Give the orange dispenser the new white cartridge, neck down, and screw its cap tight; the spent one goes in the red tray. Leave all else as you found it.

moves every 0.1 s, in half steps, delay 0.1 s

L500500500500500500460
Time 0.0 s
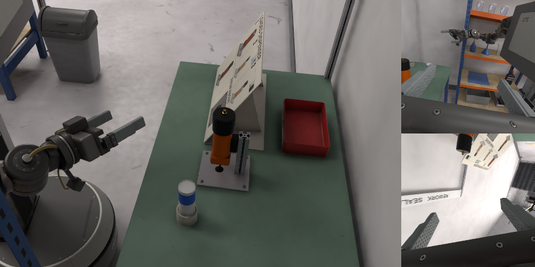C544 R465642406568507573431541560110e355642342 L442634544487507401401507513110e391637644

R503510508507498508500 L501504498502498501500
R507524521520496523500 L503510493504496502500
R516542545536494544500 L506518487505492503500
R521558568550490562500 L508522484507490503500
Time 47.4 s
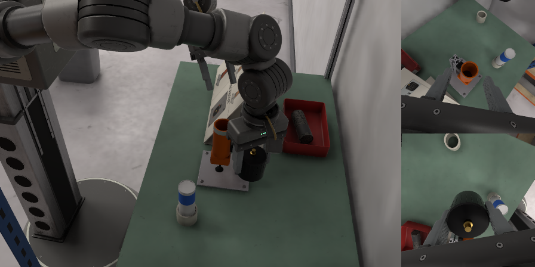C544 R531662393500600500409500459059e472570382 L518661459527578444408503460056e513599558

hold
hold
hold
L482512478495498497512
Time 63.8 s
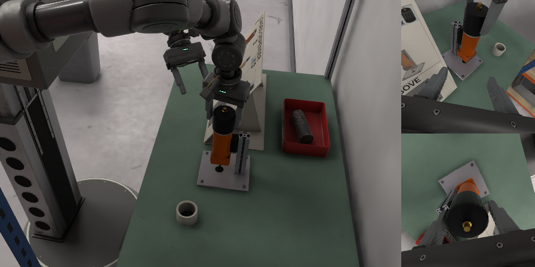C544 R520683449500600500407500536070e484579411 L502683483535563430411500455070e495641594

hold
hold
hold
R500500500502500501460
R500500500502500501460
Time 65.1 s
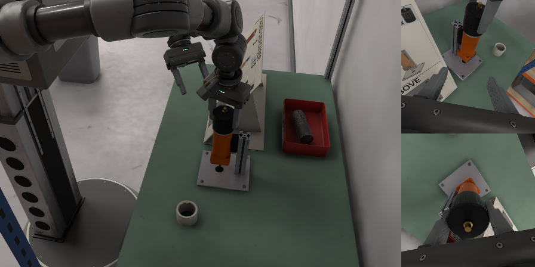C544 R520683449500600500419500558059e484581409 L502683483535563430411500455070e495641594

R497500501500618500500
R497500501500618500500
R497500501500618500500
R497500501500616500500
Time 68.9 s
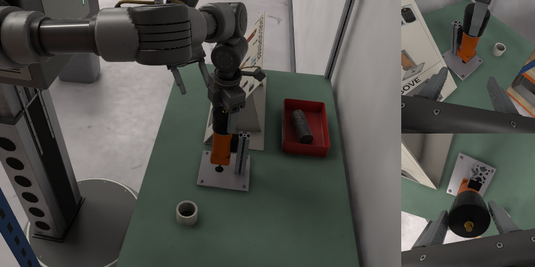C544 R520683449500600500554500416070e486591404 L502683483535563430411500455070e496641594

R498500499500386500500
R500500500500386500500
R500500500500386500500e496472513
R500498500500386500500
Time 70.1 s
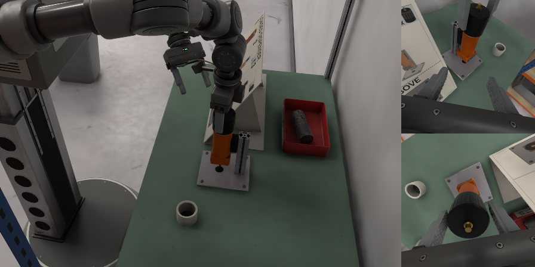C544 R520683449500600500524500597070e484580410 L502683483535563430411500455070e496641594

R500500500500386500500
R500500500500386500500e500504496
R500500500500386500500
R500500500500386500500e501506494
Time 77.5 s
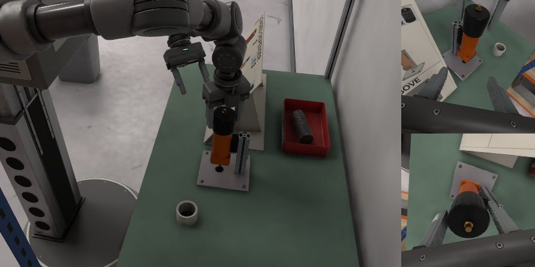C544 R520684449500600500588500547069e484580410 L502683483535563430411500455070e495641594

R501500498500378500500
R501500498500378500500e500500500
R500500500500378500500e500500500
R499500502500378500500e500502496
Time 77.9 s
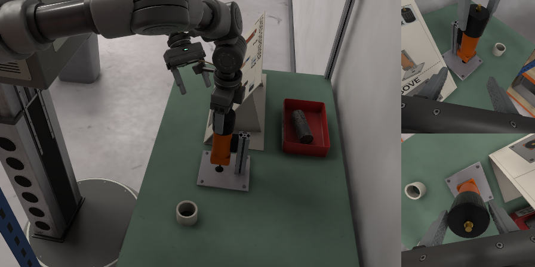C544 R520684449500600500525500597069e484580411 L502683483535563430411500455070e495641594

R500498500500378500500e499498497
R500500500500380500500e500500500
R500500500500380500500e501502498
R500500500500380500500
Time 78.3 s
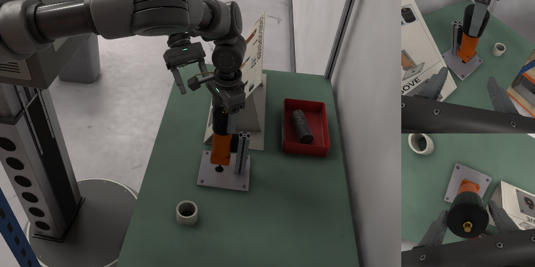C544 R520684449500600500455500589069e484580410 L502683483535563430411500455070e495641594

R500500500500378500500e499500497
R500500500500378500500e499502497
R500500500500382500500e499500497
R499498497500400500500e499494502
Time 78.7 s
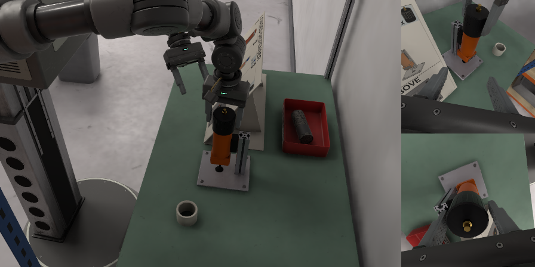C544 R520684449500600500402500518069e484580410 L502683483535563430411500455070e495641594

R498500499500424500500e502504496
R499500502500456500500
hold
hold
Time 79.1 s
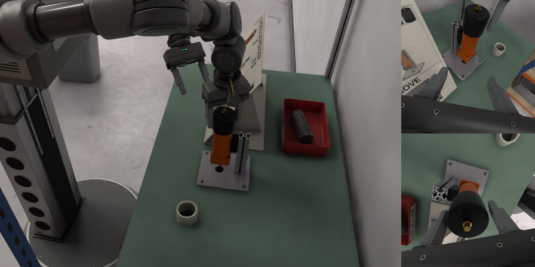C544 R520684449501600500406501466069e484580410 L502683483535563430411500455070e495641594

hold
R498500499500500500460
R498500499500500500460
R500500500500500500460
hold
R500500500500500500460
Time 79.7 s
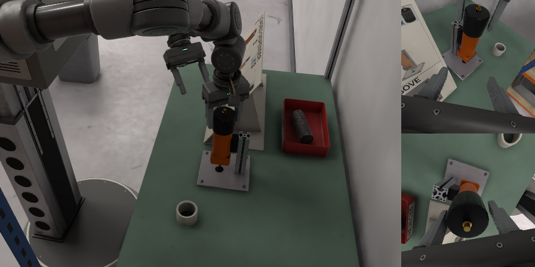C544 R520684449501600500407501462067e484580410 L502683483535563430411500455070e495641594

R498500499500500500490
R498500499499512502490
R498500499500538500490
R498500499500568500500
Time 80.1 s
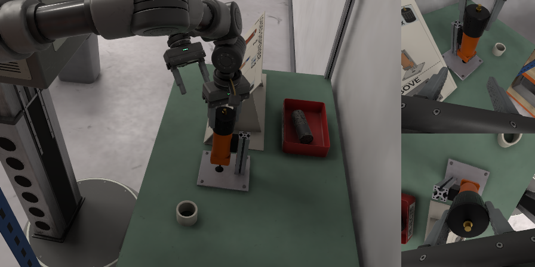C544 R520684449501600500407500464059e484580410 L502683483535563430411500455070e495641594

R498500499500596500500
R498500499500612500500
R498500499500618500500
R498500499500618500500
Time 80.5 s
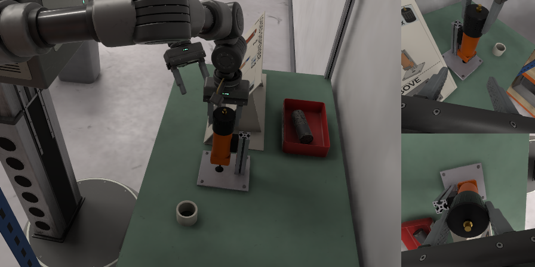C544 R520684449500600500402500522059e485585407 L502683483535563430411500455070e495641594

R498500499500616500500
R498500499500618500500
R498500499500618500500
R497500501500618500500e500508496
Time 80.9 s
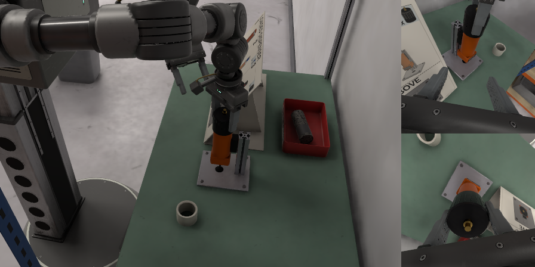C544 R520684449500600499447500585059e486591405 L502683483535563430411500455070e495641594

R497500501501618498500
R497500501501618498500e499498497
R497500501500618500500e500504496
R497500501500618500500e499494502
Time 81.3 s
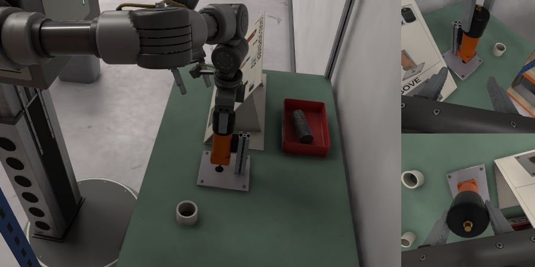C544 R520684449500600500525500597059e486593404 L502683483535563430411500455070e495641594

R497500501500618500500
R497500501500618500500e499494502
R497500501500618500500
R497500501500618500500e499492502
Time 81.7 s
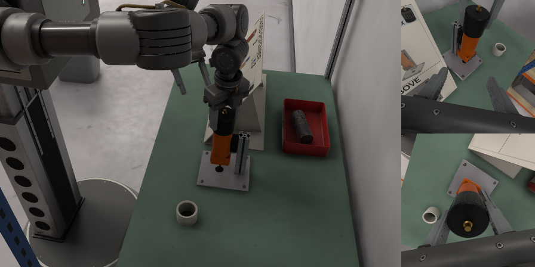C544 R520684449499600500587500549059e486593404 L502683483535563430411500455070e496641594

R497500501498618499500
R499500502498612499500e500494504
R499500502500602500500
R499500502500586500500e501506498
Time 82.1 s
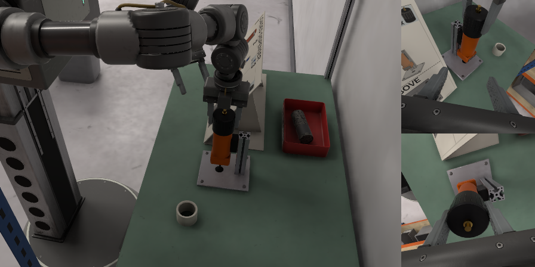C544 R520684449500600500596500473059e486593404 L502683483535563430411500455070e496641594

R499500502500572500500e500500500
R499500502500560500500e499492502
R499500502500550500500
R499500502500540500500
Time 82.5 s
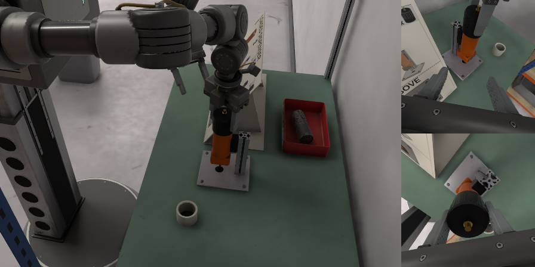C544 R520684449500600500570500429059e486592404 L502683483535563430411500455070e495641594

R499500502500534500500
R499500502500530500500
R500500500500528500500e500500500
R498500499500526500500
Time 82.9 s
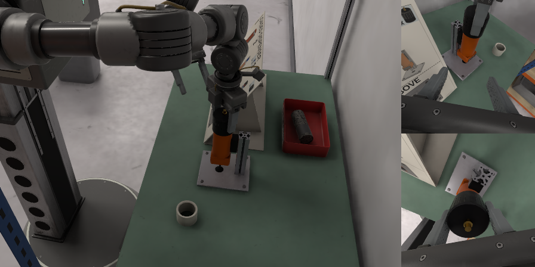C544 R520684449500600500553500415059e486593404 L502683483535563430411500455070e495641594

hold
hold
hold
R499498502500504500522
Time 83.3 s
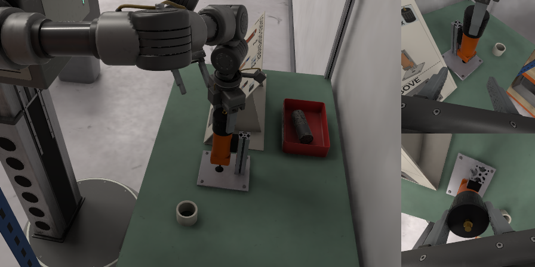C544 R520684449500600500545500411058e486593404 L502683483535563430411500455070e495641594

hold
hold
R500500500
hold
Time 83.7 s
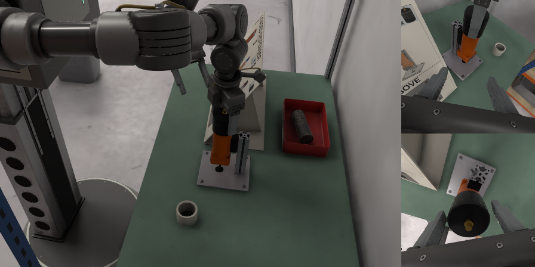C544 R520684449500600500544500410080e486593404 L502683483535563430411500455070e495641594

hold
R498488499e498484504
R498462499e495464502
R497432501500502500500e488434503
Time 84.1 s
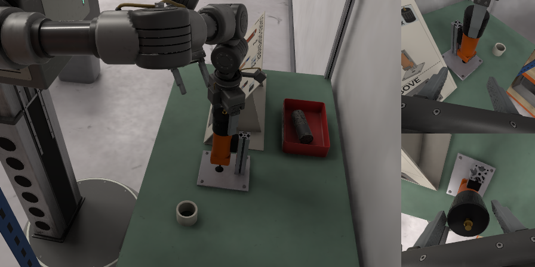C544 R520683449500600500543500410080e486593404 L502683483535563430411500455070e495641594

R492408498500506500500e481420498
R484402497500512500500e477418493
R474414494500520500500e473426487
R471436495500524500500e477444487
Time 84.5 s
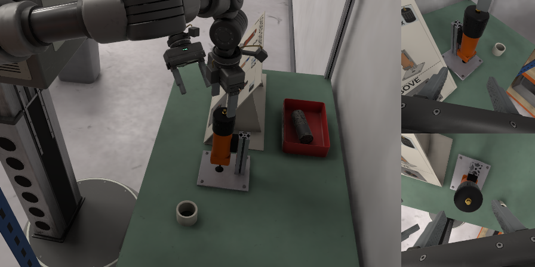C544 R518666449500600500538500407080e482579403 L502683483535563430411500455070e495641594

R476458495499520502500e484466488
R485474495499514502500e490482489
hold
hold
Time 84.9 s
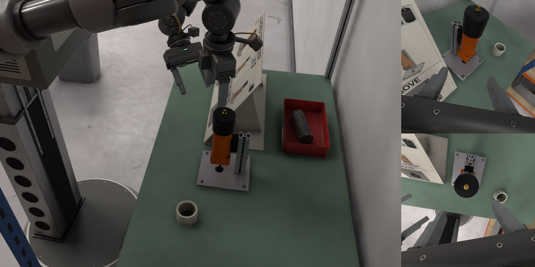C544 R514658448500600500527500404080e479570401 L502683483535563430411500455070e495641594

hold
hold
hold
hold
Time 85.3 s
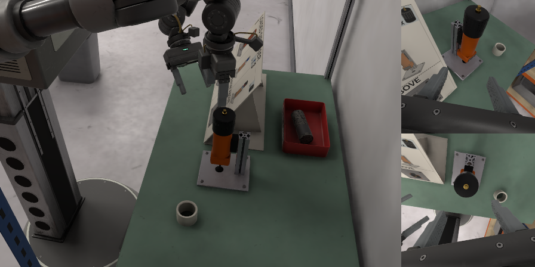C544 R514658448500600500526500403080e479570401 L502683483535563430411500455070e495641594

hold
hold
hold
hold
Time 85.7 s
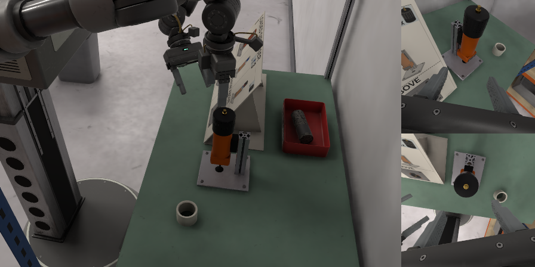C544 R514658448500600500526500403080e479570401 L502683483535563430411500455070e495641594

done
